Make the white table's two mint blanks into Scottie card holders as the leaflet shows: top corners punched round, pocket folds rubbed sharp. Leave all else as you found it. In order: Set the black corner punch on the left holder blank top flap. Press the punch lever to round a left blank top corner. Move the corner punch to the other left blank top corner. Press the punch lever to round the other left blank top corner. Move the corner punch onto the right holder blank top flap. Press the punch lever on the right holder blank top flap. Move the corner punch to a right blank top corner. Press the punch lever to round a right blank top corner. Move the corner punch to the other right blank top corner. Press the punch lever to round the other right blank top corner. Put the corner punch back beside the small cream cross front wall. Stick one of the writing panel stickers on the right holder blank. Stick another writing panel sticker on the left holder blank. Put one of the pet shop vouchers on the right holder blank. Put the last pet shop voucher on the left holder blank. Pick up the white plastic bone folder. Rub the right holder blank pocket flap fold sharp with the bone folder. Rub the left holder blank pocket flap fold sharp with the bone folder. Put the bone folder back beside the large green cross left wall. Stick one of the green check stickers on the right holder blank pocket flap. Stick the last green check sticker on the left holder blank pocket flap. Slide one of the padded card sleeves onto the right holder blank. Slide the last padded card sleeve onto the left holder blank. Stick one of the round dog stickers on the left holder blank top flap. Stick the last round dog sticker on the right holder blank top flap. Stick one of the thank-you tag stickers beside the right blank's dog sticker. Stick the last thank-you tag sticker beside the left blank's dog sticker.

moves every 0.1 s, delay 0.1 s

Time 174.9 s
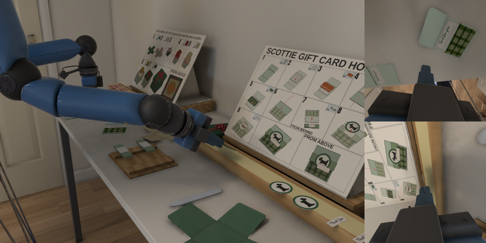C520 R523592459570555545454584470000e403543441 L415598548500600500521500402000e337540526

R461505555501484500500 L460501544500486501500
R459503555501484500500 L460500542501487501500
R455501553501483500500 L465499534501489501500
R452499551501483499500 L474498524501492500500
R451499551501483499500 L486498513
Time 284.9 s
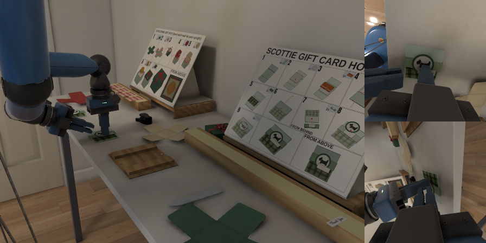C520 R423602512576547545460588476008e417541424 L432610519500600500586500551000e369529475

L499496501
L498488505500499500500
L494477518500496500500
R501498499500501501516 L490470531500493500500
R506491494502506504500 L486477546500490500500
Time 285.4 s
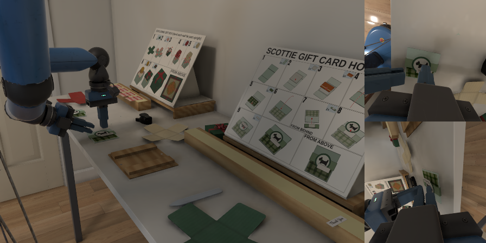C520 R423601512576547545459588476008e417541424 L430602524500600500584500554000e368530475

R513483488504512508500 L483489554500489500500
R522481480507520513500 L485496548500491500500
R528484474510527517500 L490499534500493501500
R530491470512530518500 L495499517
R531497469513531517500 L499499505501499500500
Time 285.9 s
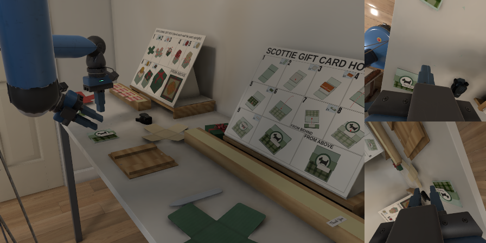C520 R432594504576558528439579500024e422543417 L423598547500600499574500567000e370521490

R530500470513531515500
R529501471513532514500
R529501472514533514500
R529502472514532513500
R529503472513532512500
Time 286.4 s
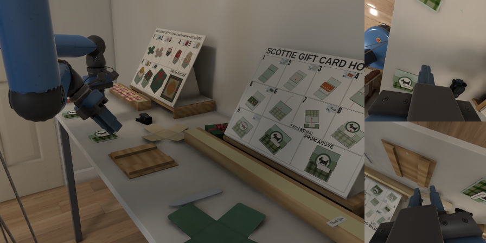C520 R450594486562578501439548563024e428544408 L423598548500600500574500568000e370521491

R528503472513533511500
R528502472513533510500
R528502472513533509500
R528503473514534509500
R527503473513534508500
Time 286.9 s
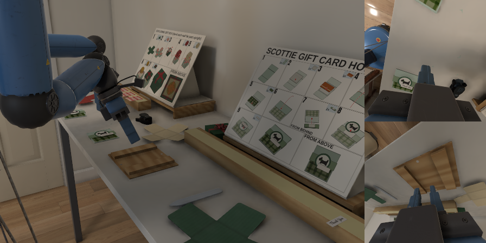C520 R466596471540591490485517597024e427544399 L423598548500600500574500568000e370521491

R527502474512534507500
R527502474513534507500
R527502473513534507500
R527501473512534507500
R528500474511534507500
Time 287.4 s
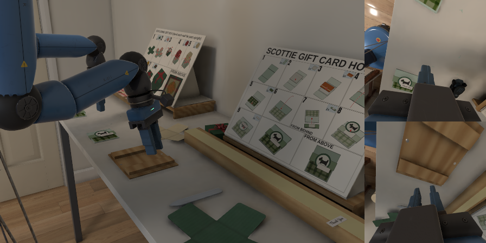C520 R481597456519598495549495587024e421543395 L423598548500600500574500568000e370521491

R528500474511534506500
R527500474512534506500
R527500474512534506500
R527499474511534506500
R527499474511534507500
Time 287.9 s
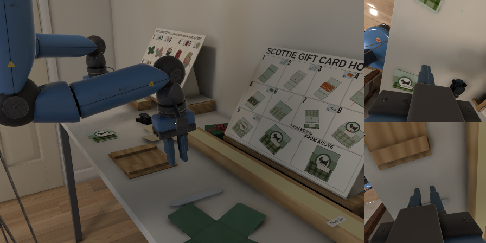C520 R496597441507599510593490536024e419543401 L423598548500600500574500568000e370521491

R527499474512535507500
R527498474512535506500
R527498474512534506500
R527498474512534507500
R527498473512534507500
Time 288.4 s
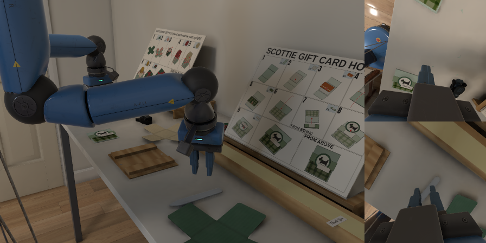C520 R510596428506596527597500476024e426544405 L423598548500600500574500568000e370521491

R527497474513534507500
R527497474514534506500
R527497473514533506500
R528497473514533507500
R528497474515533507500
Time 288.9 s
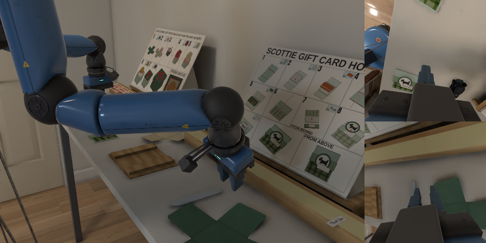C520 R526595412519587546556529422024e436544404 L423598548500600500574500568000e370521491

R527497474516533506500
R527497473517533505500
R528497473517532505500
R527498473517532505500
R528498473518532505500
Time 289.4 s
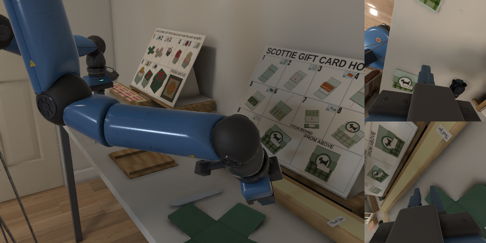C520 R542594397542574553498559419024e444542398 L423598548500600500574500568000e370521491

R528499473519532504500
R528499472520531503500
R526500474520530502500
R522500479516524501500
R515501485512517500500
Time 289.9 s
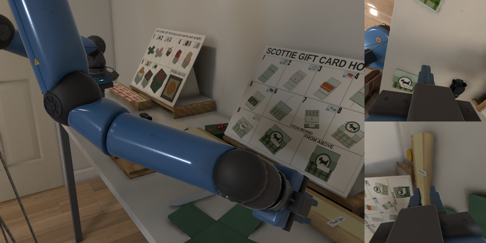C520 R557593382567558546457581461024e449541393 L423598548500600500574500568000e370521491

R508500492506509500500
R502500498501503500500
hold
hold
R505505504
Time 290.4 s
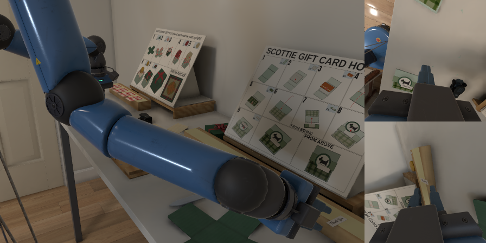C520 R560593379572555542453584473024e451540392 L423598548500600500574500568000e370521491

R512510508500499500500
R517513510
R519513510
R515511509
R510507506
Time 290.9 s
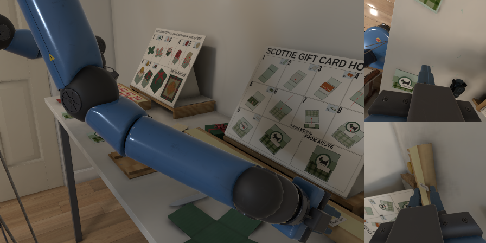C520 R568599384572555543453584472024e458538391 L423598548500600500574500568000e370521491

R504504503
hold
hold
R500499500500500500476
hold
R500500500
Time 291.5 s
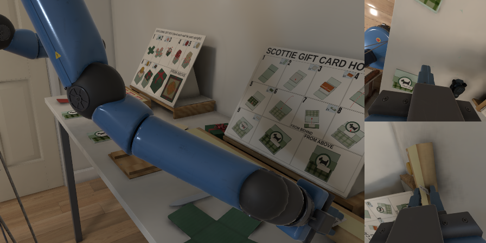C520 R570601385572555543453584472024e461536390 L423598548500600500574500568000e370521491

hold
hold
hold
hold
hold
hold
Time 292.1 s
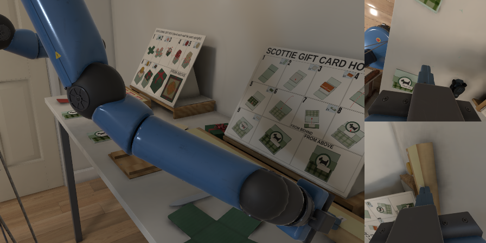C520 R570601385572555543453584472000e461536390 L423598548500600500574500568000e370521491

hold
R500497500
R500494500
R499488499
R496483498
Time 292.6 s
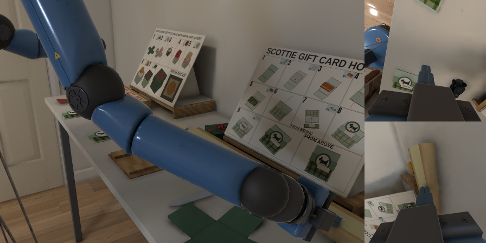C520 R570599385572555543453584472000e460537390 L423598548500600500574500568000e370521491

R489480500
R484481502
R482487505
R483494507
R490499505
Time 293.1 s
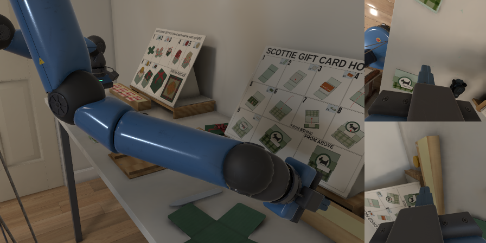C520 R563591386572555543453584472000e451540394 L423598548500600500574500568000e370521491

hold
hold
hold
hold
R499499500 B503504502
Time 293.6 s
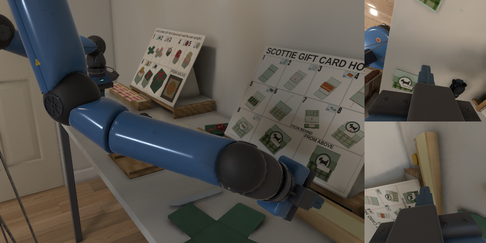C520 R561591387572555543453584472000e448541396 L423598548500600500574500568000e370521491

B509511505
B516519508
B522526510
L497502504 B527532513
B531536515
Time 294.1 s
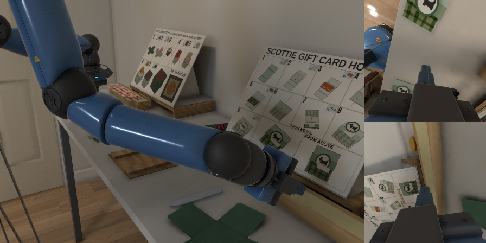C520 R556591402571555545454584471000e444541406 L414597559500600501572500569000e363521499

B533539517
B534541517
B533541517
B532539516
B530535515
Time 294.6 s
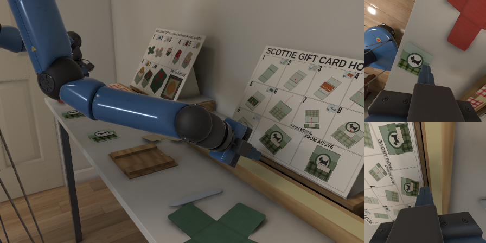C520 R542590440568555549456584468000e430541436 L389598588500600500567500574000e344521524

B526530513
B521525511
B515518508
B509510504
hold
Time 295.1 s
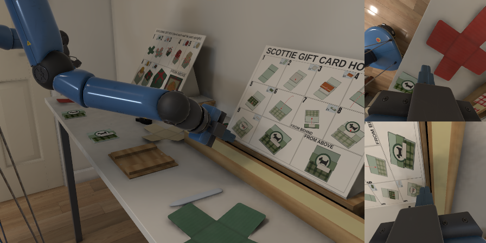C520 R531590464566555552457584466000e419541456 L373598605500600500564500577000e329521540

hold
hold
hold
R499499501
hold
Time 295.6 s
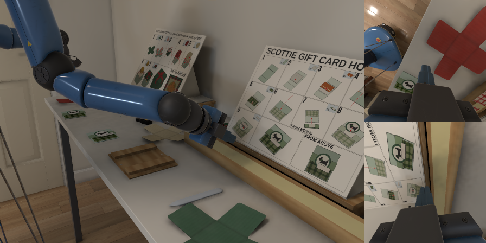C520 R532591463566555552457584466000e419541457 L374598604500600500564500577000e328521541

hold
hold
hold
hold
R493500505495494499500 L489499504
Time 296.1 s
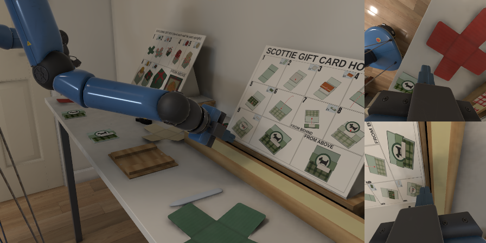C520 R531591464566555552457584466000e419541457 L373598605500600500564500577000e328521541

R485500512489486498500 L475498510
R477501519484478497500 L460497516500499500500
R471501523480472495500 L453495519
R469500524479469494500 L459496515
R469498523480468494500 L471497511500499500500
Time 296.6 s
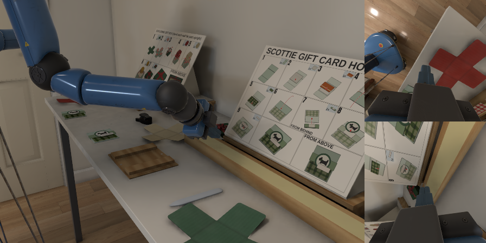C520 R522591471552565556477574437000e416542459 L358596611500600500563500577000e320524541

R470498523481468494500 L485499505
R470498524482467494500
R470498524482467493500
R470498524483467492500
R470497524484466492500
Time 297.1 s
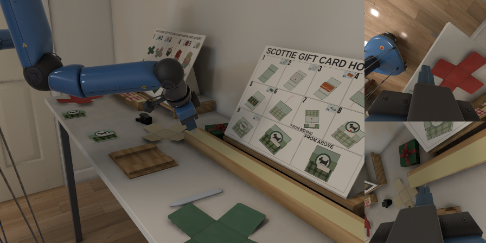C520 R504590485524582552538541417000e410543463 L350596614500600500563500578000e317525542

R469497523484466493500
R470498523485466492500
R470499523486466492500
R471499522486466493500
R471499523486465493500
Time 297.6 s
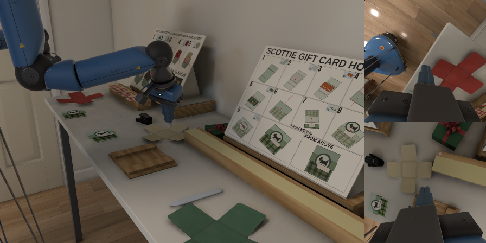C520 R487589498509593536587510452000e404544465 L350596614500600500563500578000e317525542

R470500523487465492500
R470500523488465492500
R470499522488465493500
R471499523487465493500
R471500523487465493500
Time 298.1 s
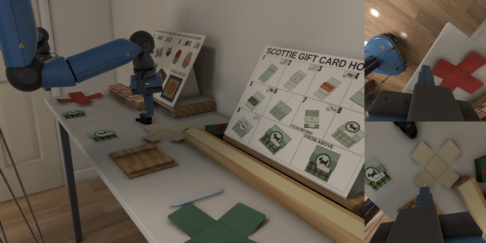C520 R471589511506599515598492518000e398544465 L350596614500600500563500578000e317525542

R471501523488465493500
R471500522488465493500
R471500522488465493500
R470500523488465493500
R470500523488466493500
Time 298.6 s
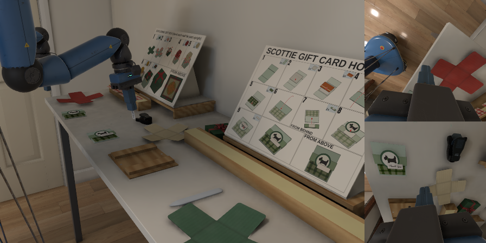C520 R456589523515599498568491573000e397544463 L350596614500600500563500578000e317525542

R471499523487466493500
R471500523487465493500
R470501523487465492500
R470501523487466492500
R470501523486467492500
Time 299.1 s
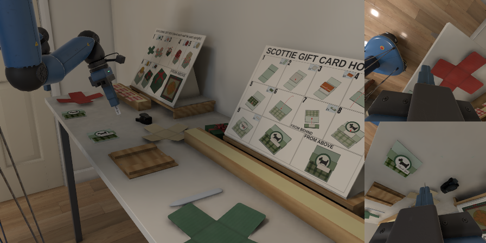C520 R438589537537592489501511599000e398544465 L350596614500600500563500578000e317525542

R470501524486467491500
R470502524486467490500
R470502524486467490500
R469502523485467489500
R469502524485467488500
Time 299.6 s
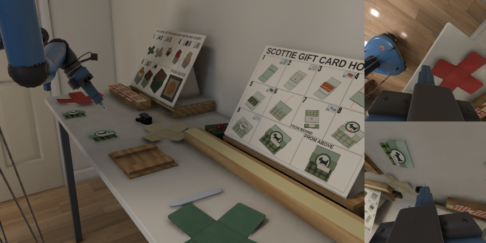C520 R421590550559580496448543574000e397543473 L350596614500600500563500578000e317525542

R469503524486468487500
R469504524486468486500
R468504525486469485500
R468506525486470484500
R468513525486470483500
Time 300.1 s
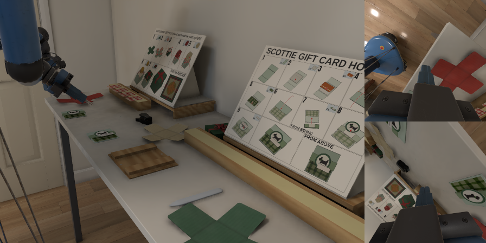C520 R405592563575564514434571524000e391542481 L350596614500600500563500578000e317525542

R469519524487471483500 L501500499500501500500
R475522519490477486500 L510499492500503500500
R483521513494484490500 L523499483500506500500
R491513507497492496500 L537500473500509500500
L547500465500512500500
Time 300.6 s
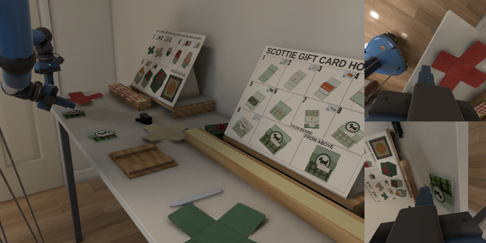C520 R390602575579547540458589479000e382539490 L357596609500600500568500573000e318526540

L550500462500514500500
L551499462500514500500
R501500499500500500500 L551500461499513500500
R500500500 L548500463499513500500
L539500471500511500500
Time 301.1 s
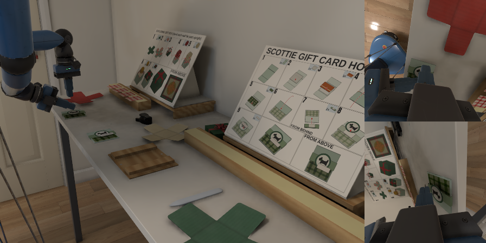C520 R390602575579547540458588479000e381538491 L385596588500600500584500554000e329527531

L528500480500507500500
L514499489500504499500
L504499497
hold
hold
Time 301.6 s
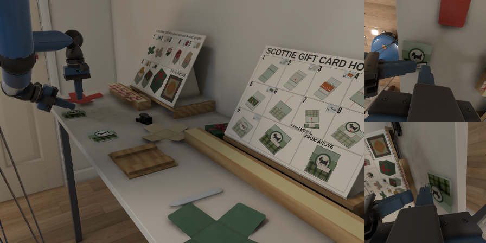C520 R390602575579547540458588479000e381538491 L395596580500600501589500545000e335525528

hold
hold
hold
L500499501
hold
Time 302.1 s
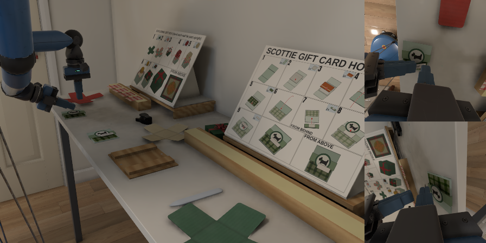C520 R390602575579547540458588479000e381538491 L395596580500600500589500545000e335525528

hold
L500500500
hold
R500501500 L501503499
R499504500 L501509498
R499506500 L501515497
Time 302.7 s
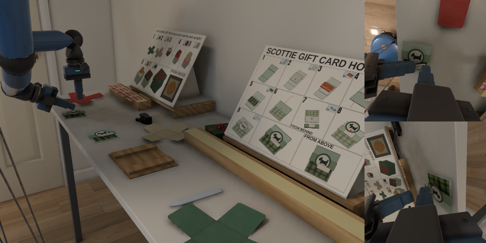C520 R390603575579547540458588479000e381538491 L395596581500600500589500545000e335525528

R498508500 L501521496
R499508500 L501523496499500500500
R499505500 L500522498
R500503500 L500516500
L500510500
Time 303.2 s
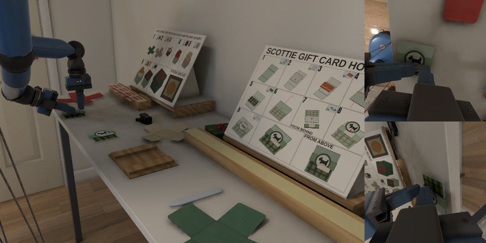C520 R389606575579547540458588479000e379537494 L395606579500600499589500545000e338522530

L501504500
R500498500
R500497500501501500510
R500498500500501500509
R500499500500500500500
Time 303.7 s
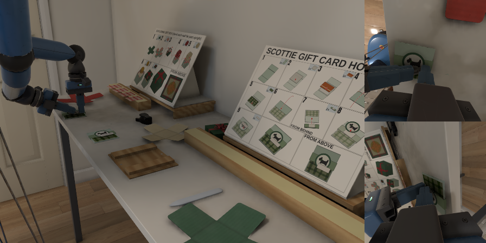C520 R390606575579547540458588479000e379537494 L395610579500600499589500545000e339520531

hold
R498500499
R496498498
R491495495
R484492492
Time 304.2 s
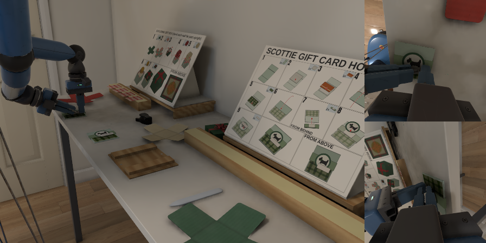C520 R389606575579547540458588479008e379537493 L395610579500600499589500545000e339520531

R482491491 L499498499
R484490492 L497493499
R489493494 L493492496
L486495493
R499498500 L485500492
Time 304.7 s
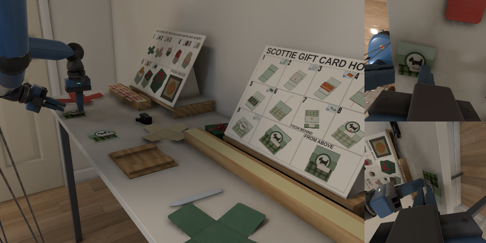C520 R381602571579547540458588479008e378538490 L394607578500600500589500545000e337524529

L492502496
R500500500 L498504499
L500506500
L500506500
L500504500
